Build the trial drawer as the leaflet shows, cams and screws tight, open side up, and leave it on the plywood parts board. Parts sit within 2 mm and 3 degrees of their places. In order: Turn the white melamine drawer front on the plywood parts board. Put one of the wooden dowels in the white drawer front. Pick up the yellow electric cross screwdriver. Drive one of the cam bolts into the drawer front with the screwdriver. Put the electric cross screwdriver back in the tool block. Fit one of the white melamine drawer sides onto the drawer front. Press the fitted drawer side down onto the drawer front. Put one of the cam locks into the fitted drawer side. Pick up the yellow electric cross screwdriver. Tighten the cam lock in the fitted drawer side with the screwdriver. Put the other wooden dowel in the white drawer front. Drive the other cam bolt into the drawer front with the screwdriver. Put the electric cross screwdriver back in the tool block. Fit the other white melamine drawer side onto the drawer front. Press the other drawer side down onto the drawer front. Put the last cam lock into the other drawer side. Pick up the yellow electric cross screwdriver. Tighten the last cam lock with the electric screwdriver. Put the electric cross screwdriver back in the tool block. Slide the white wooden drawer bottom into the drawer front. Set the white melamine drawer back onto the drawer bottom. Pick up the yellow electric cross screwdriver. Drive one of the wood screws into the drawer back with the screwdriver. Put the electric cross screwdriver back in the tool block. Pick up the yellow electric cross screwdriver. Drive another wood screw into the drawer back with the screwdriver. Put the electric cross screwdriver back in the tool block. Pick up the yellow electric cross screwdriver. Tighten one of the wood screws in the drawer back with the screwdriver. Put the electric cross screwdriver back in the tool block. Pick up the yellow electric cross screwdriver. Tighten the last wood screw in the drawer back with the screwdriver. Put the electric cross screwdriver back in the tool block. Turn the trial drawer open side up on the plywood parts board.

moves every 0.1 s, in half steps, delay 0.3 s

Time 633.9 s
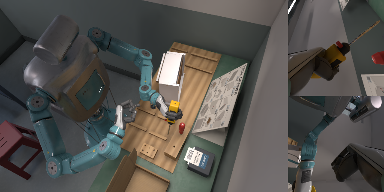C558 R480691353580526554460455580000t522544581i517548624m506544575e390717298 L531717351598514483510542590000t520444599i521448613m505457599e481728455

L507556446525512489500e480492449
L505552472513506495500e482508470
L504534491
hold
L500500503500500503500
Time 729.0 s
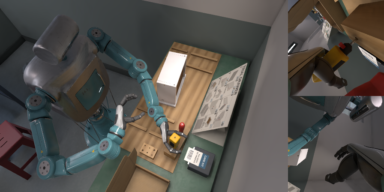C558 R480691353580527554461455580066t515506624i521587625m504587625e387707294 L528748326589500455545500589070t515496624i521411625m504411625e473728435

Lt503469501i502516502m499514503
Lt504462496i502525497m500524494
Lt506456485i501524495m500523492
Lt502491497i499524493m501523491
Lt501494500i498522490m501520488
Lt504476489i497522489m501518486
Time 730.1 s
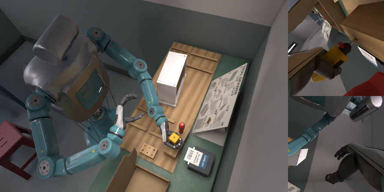C558 R480691353580527554461455580066t515506624i521587625m504587625e387707294 L529748327589500455545500589000t519458621i520446618m505457607e473728436

Ri500501500
Rt516509501i501510499m500504501
Rt542530495i502526494m500519501
Rt555555479i504543483m500539496
Rt540572461i504541479m500555481
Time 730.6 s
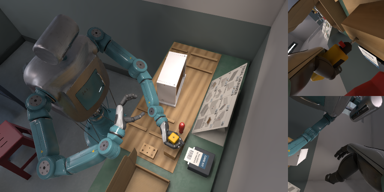C558 R480691353580527554461455580066t515506624i521587625m504587625e387707294 L529748327589500455545500589000t520459621i523449615m506460603e473728435

Rt501575453i503531479m500547477
Rt485551465
Rt484524484i501503497m500507494
Rt495500502i497488510m500494505
Rt497485511i491459525m500457521
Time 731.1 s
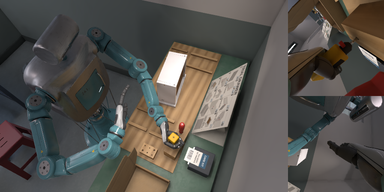C558 R480691353580527554461455580038t571590582i526639602m504647608e387707294 L529748327589500455545500589000t520459621i523449615m506460603e473728435

Rt489471514i491430526m500411505
Rt476459508i495420513m502404469
Rt468456496i499445502m503436450
Rt475467495i500475497m502477460
Rt485483496i500495499
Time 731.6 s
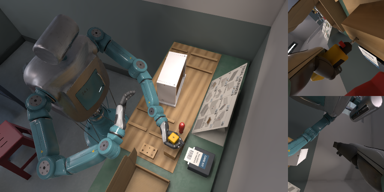C558 R480691353580527554461455580000t552584587i517592628m503586623e387707294 L529748327589500455545500589000t520459621i523449615m506460603e473728435

Rt494495497i500497499m500499496
Rt497498498i500497499 L498498499
L498474499
Ri500498500 L498446499
Rt498499499 L500422497
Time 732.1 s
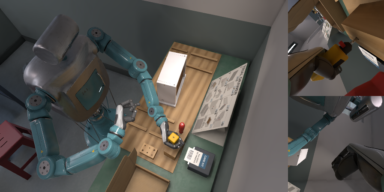C558 R480691353580527554461455580000t523546582i517550625m506544575e387707294 L529748327589500455545500589000t520459621i523449615m506460603e473728435

L500418500
L500426500
L501436508498496503500
L495452548482486512500e527482549
L490466596465474522500e524522583
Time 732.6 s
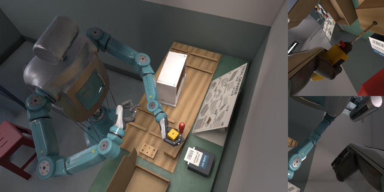C558 R480691353580527554461455580000t521544581i517547624m506544574e387707294 L528733326589500455545500589000t520458620i523449615m506460603e479719438

L487474621456470527500e513548595
L489470625454468526500e500550589
L489470622454466526500e493548579
L489470622454466526500e490542569
L489472625454466526500e486538564
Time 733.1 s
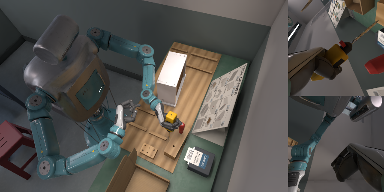C558 R480691353580527554461455580000t521544580i517547624m506544574e387707294 L526722347596505471526528592000t520458620i523449615m506461602e485718453

R504500505498498496500 L491470626454466523500e484532557
R519510526484492481500 L492468625455464525500e484526550
R538522547469486468500 L496466623457462526500e485520541
R549526559463482462500 L506462622460460525500e491512530
R549526559463482459500 L517460620464458526500e495502524
